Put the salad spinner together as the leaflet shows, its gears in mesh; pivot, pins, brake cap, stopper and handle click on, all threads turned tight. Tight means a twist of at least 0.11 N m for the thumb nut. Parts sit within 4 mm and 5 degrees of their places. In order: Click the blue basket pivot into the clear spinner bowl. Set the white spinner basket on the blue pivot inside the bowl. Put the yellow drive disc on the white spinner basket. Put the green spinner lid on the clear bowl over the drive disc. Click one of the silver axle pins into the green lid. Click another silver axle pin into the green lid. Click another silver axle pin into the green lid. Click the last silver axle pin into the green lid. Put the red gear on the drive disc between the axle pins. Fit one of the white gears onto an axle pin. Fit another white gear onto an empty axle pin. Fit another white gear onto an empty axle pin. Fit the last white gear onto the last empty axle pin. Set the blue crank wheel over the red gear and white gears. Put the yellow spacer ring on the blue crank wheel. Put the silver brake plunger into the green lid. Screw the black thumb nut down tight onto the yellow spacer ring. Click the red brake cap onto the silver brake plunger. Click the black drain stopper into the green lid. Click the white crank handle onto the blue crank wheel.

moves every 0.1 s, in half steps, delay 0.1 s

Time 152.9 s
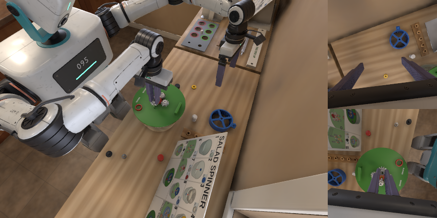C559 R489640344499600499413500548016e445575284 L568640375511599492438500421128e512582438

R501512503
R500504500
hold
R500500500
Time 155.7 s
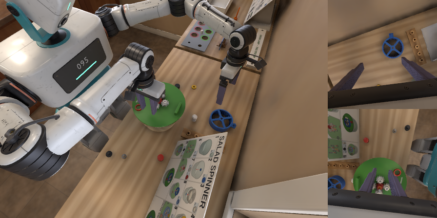C559 R482642331500600500413500549040e439576273 L569653356510599492438500421128e516586424

R449486415e430494431 L502556428
R449486413 L502554444
R449486413 L502548461e496518461
R449488413 L501536478e498514481
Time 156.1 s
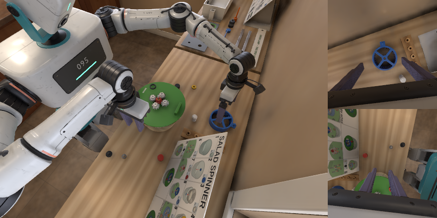C559 R470639312501600500413501549040e423576257 L569665342510599492438500421128e516593408

R449490415 L501524492e499514497
R451494419 L500514500e500504500
R455498425 L500506500e499500502
R462502434
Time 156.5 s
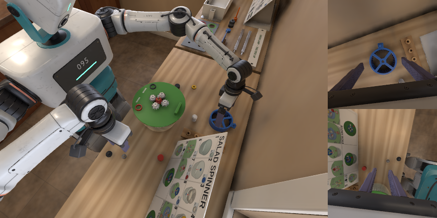C559 R458637291500600500413500548040e400580244 L569670340511599492438500421128e516595405

R469508448
R480516467
R490516482
R496510494
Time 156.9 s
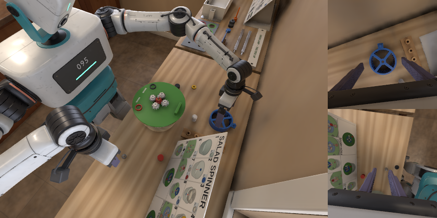C559 R453639283500600500413500548040e393583241 L569670340511599492438500421128e516595405

hold
hold
L500518500
L498538499
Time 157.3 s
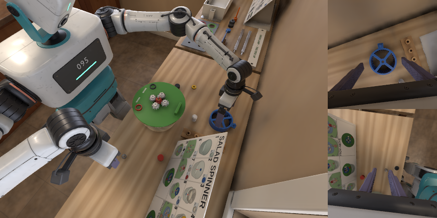C559 R453640283500600499413500549040e392584241 L569671340511599492438500421128e516596405

L498550499
L498552499
L500542500
L503528499
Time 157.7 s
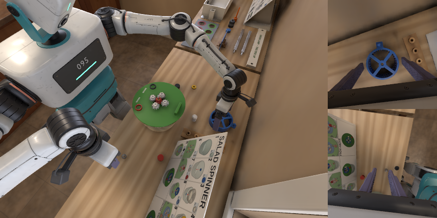C559 R453640283500600499413500549040e392584241 L569681340511599492438500421128e516600404

L500514500
hold
hold
L502498501500500500460
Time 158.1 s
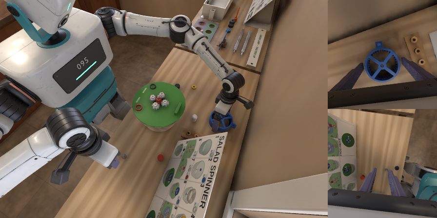C559 R453640283500600499413500549040e392584241 L569684340511599492438500421128e516602404

L500500500500500500460
L500500500500500500460
L500500500500500500460
L500500500500500500490
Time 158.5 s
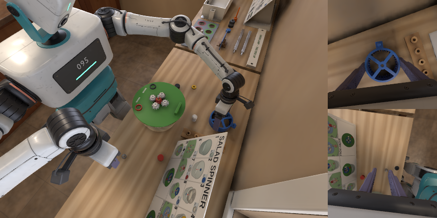C559 R453640283500600499413500549040e392584241 L569684340511599492438500421109e516602404

L500500500500500500490
L500500500500500500490
hold
hold
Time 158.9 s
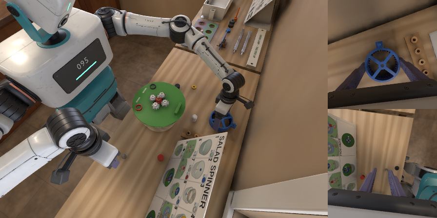C559 R453640283500600499413500549040e392584241 L569684340511599492438500421109e516602404

hold
hold
L500480500
L498458499
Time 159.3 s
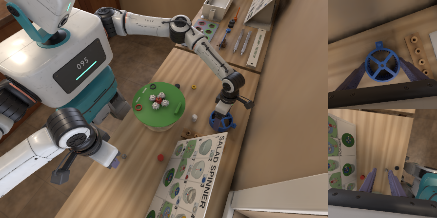C559 R453640283500600499413500549040e392584241 L569684340511599492438500421109e516602404

L493432501500504500500e500460515
L484416501500510500500e500450520
L474410504500518500500e498450528
L463414505500528500500e498454534
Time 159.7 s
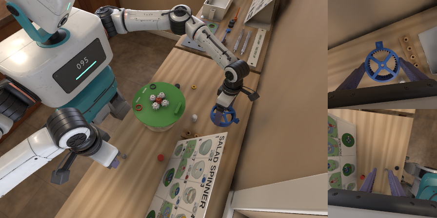C559 R453640283500600499413500549040e392583241 L567668340511599491434500425109e516595407

L448418507500536500500e497456540
L438422507501542503500
L428430509501546503500
L419438509499548502500
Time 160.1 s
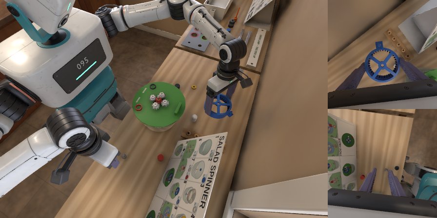C559 R453640283500600499413500549040e392584241 L552648342507599488413501451109e515583418

L411448512500550500500
L406454512502552501500e491476535
L405460512501552503500e491478529
L402466513501552503500e493486525
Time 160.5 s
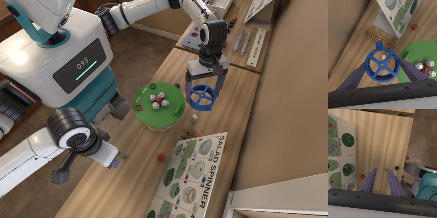C559 R453640283500600500413500549040e392584241 L535638345504599486401501484109e514579426

L400472512501550503500e493490521
L398476511501548503500e493490515
L398484511501544503500e495492511
L402492513499540502500e497494507
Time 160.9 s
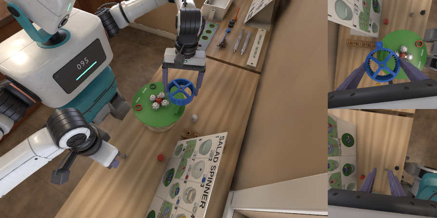C559 R453640283500600499413500549040e392584241 L509632348497599486403501525109e512576431

L416508510499532502500
L430522508501524503500
L450536504501516503500
L469544501500510500500
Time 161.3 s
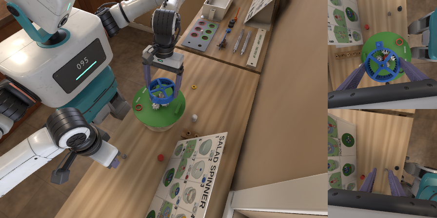C559 R453640283500600499413500549040e392584241 L495635350495599487410501543109e512576432

L486538502
L495528502
L498514499
hold
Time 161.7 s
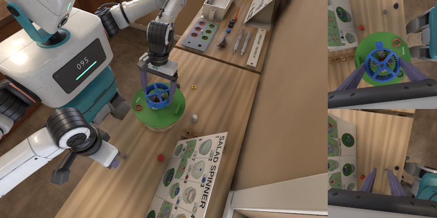C559 R453640283500600499413500549040e392584241 L492643350494599487411501546109e513580432

hold
hold
L502508501
L503518499
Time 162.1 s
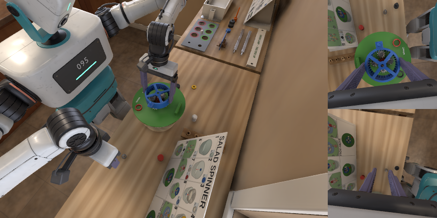C559 R453640283500600499413500549040e392584241 L492643350494599487411501545109e513580432

L501522498
L500520500500502500500e500502500
L500518500
L500514500
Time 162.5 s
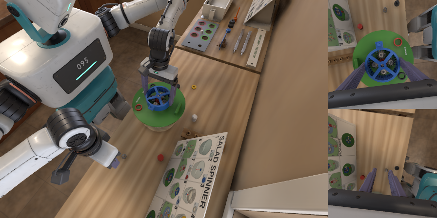C559 R453640283500600499413500549040e392584241 L492648350494599488411500546109e514581431

L500508500
hold
hold
hold
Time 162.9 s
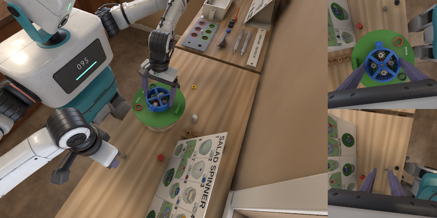C559 R453640283500600499413500549040e392584241 L492649350494599488411501546109e514582431

L500506500
L500514500500500500519
L500512500
hold
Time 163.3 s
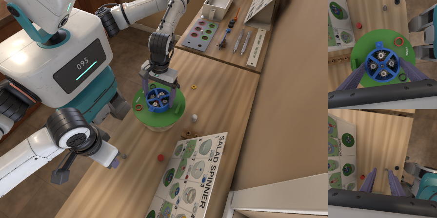C559 R453640283500600499413500549040e392584241 L492651350494599488411500546119e514583431

hold
L500496500
L500480500
L500460500
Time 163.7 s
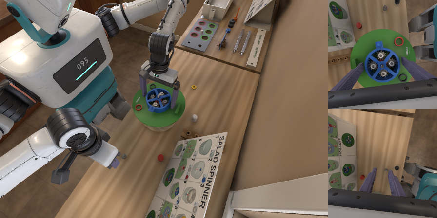C559 R453640283500600499413500549040e392584241 L492651350494599488411500546128e514583431

L500450500
L503452503500500500460
L517466516502498501460
L535482534502496501460e491494535
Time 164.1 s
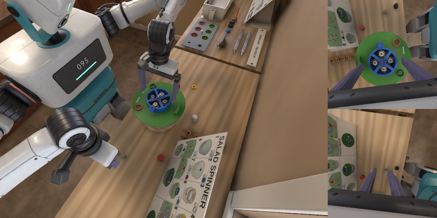C559 R453640283500600499413500549040e392584241 L494640351494599488411500546128e513579433

L554494551503494499500
L568502564503492497500
L573508571505492498460
L575512572505490498464
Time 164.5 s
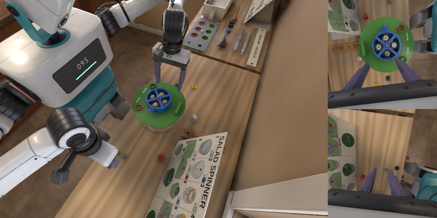C559 R453640283500600499413500549040e392584241 L508640365495599490409500541088e510583446

L575516572506488496500
L575518572508488497500e483514543
L574526569508488497500
L569534565506490496500
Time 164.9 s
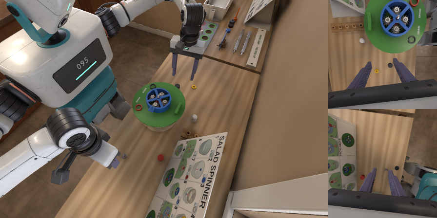C559 R453640283500600499413500549040e392584241 L525644380498600494405500532052e506587456

L561546559505490498500
L553556553505490498500
L544568542506490496500
L537578534505492498500
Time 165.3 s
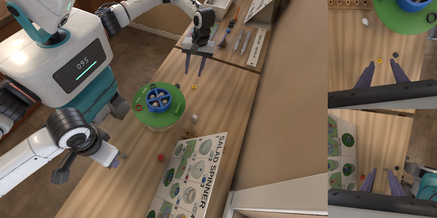C559 R453640283500600499413500549040e392584241 L537656392499600498403500525052e504593461

L528582526503494497500e501520503
L519582517503496497500e503518499
L509574509501496498500e503518497
L505562504e500514500
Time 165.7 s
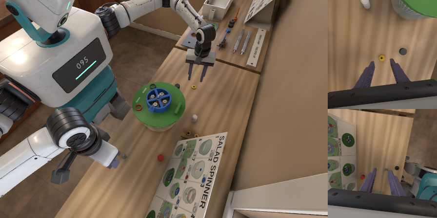C559 R453640283500600499413500549040e392583240 L541675396500600500402500521052e505598461

L502544501
L500528500
L500514500
hold
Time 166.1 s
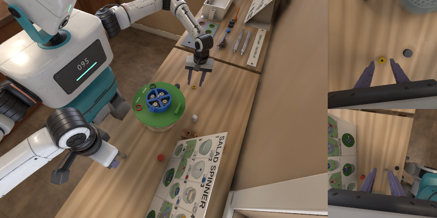C559 R453640283500600499413500549040e392584241 L542682397500600500402500521052e505599461

hold
hold
L501512498
L500526496
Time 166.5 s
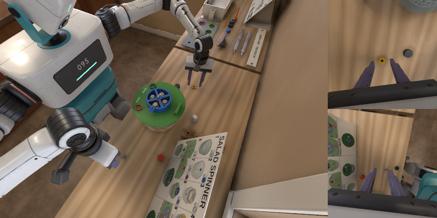C559 R453640283500600499413500549040e392584241 L542683397500600500402500521052e505600461

L502526496
L501520498
L500512500
hold
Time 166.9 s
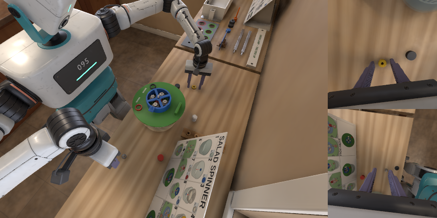C559 R453640283500600499413500549040e392584241 L542687396500600500402500521052e506601459

hold
L500498500500500500460
L500498500500500500460
L500500500500500500460
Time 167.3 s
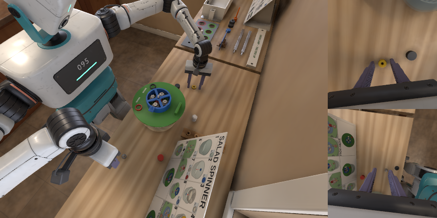C559 R453640283500600499413500549040e392584241 L542687396500600500402500521050e506601460

L500500500500500500460
hold
hold
hold
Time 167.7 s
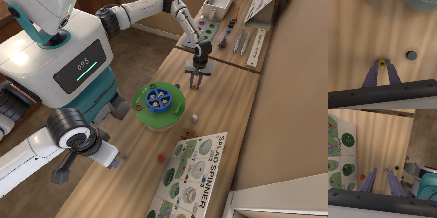C559 R453640283500600499413500549040e392584241 L542687396500600500402500521027e506601460

hold
hold
hold
L500482500
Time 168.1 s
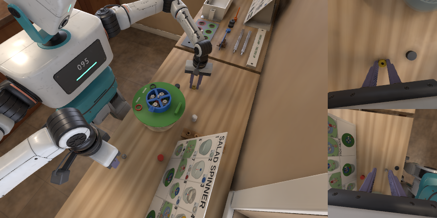C559 R453640283500600499413500549040e392584241 L542687396500600500402500521027e506601460

L498460499
L494438495
L486424487
L477418478e503474493
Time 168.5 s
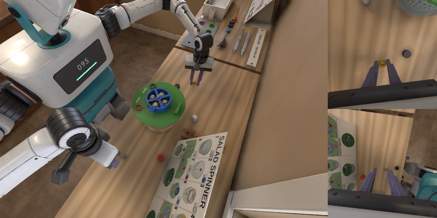C559 R453640283500600499413500549040e392584241 L540675395500600500402501521027e505598461

L469416471e506470487
L460422462e506466483
L454426457e508470477
L449430453
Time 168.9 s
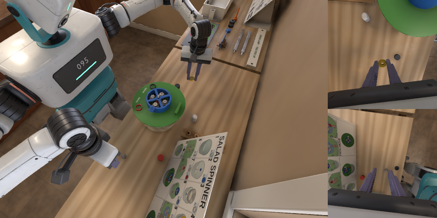C559 R453640283500600499413500549040e392584241 L532657387501600500402501521027e506591458

L444438448
L442444445
L439448441
L437450441
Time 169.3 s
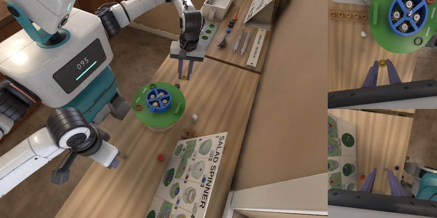C559 R453640283500600499413500549040e392584241 L519643375501600500402501521027e509584449

L437452441e509460447
L437454441e506456443
L437456441e503460440
L440460444e501464441
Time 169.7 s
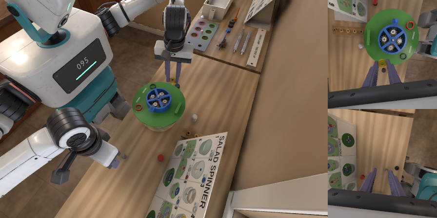C559 R453640283500600499413500549040e392584241 L504633361501600500402501521027e511575436

L443468447e499470445
L453480454e498476451
L464494464
L477508478
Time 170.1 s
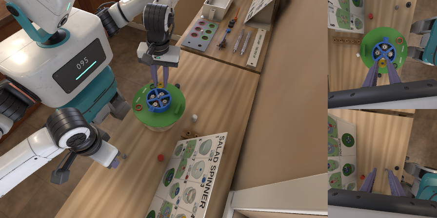C559 R453640283500600499413500549040e392583241 L493628351500600500402500521027e510569424

L491516491
L498512499
hold
hold
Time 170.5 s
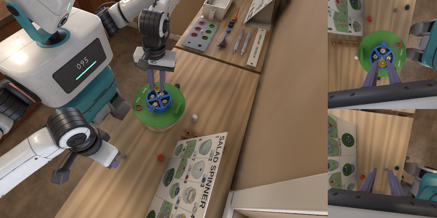C559 R453640283500600499413500549040e392584241 L492631350500600500402500521027e511570423

hold
L500516500
L500534500
L501546498
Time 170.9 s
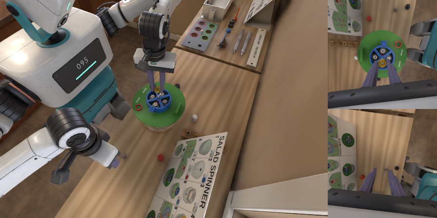C559 R453640283500600499413500549040e392584241 L492633350500600500402500521027e511571423

L500550500
L500540500
L500526500
L500512500
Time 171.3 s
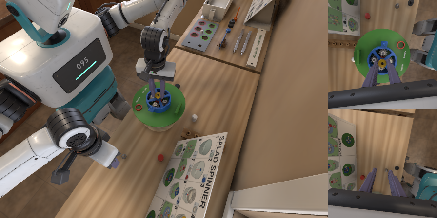C559 R453640283500600499413500549040e392584240 L492642350500600500402500521027e513575423

hold
hold
L500510500e499498502
L500518500500500500513
